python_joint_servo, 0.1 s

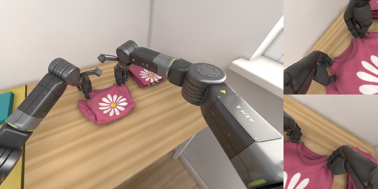R joints 96 6 -90 47 -100 62 -147, 680 0 23, -23 7 -97, 95 22 -21, 0, tips 16 43 123, 21 57 125, 4 54 124, -13 50 122, -28 52 109. L joints 66 24 -44 86 32 -89 39, 632 157 18, -8 0 -100, -100 -3 8, 37, tips 15 -21 124, 21 -73 125, 4 -73 125, -12 -73 121, -28 -75 110. Torso joints 179. Base. Camera 164 -15 479, 67 -15 -73, -18 -98 3
right.servo_j([1.682, 0.098, -1.578, 0.817, -1.737, 1.089, -2.559])
right.gripper.move(0.000)
right.move_thumb(0.016, 0.043, 0.123)
right.move_index(0.021, 0.057, 0.125)
right.move_middle(0.004, 0.054, 0.124)
right.move_ring(-0.013, 0.050, 0.122)
right.move_little(-0.028, 0.052, 0.109)
left.servo_j([1.147, 0.416, -0.766, 1.504, 0.559, -1.555, 0.680])
left.gripper.move(0.037)
left.move_thumb(0.015, -0.021, 0.124)
left.move_index(0.021, -0.073, 0.125)
left.move_middle(0.004, -0.073, 0.125)
left.move_ring(-0.012, -0.073, 0.121)
left.move_little(-0.028, -0.075, 0.110)
torso.move(0.179)
base.move(0.000, 0.000, 0.000)

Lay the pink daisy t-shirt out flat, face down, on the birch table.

right.servo_j([1.683, 0.098, -1.578, 0.815, -1.736, 1.090, -2.560])
right.move_thumb(0.018, 0.062, 0.113)
right.move_index(0.020, 0.042, 0.119)
right.move_middle(0.004, 0.049, 0.122)
right.move_little(-0.027, 0.052, 0.109)
left.servo_j([1.148, 0.410, -0.769, 1.489, 0.563, -1.558, 0.675])
left.gripper.move(0.036)
